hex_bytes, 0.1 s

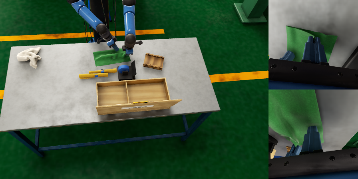R -29 1432 1139, 50 86 -10, -17 21 96, 0. L 56 1414 1088, -4 98 21, 17 21 -96, 3. Base. Camera 2312, 7 88 48, 100 -8 0

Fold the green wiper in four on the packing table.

800800800800800800FEF8008007EF82E7F4802F2C800800800
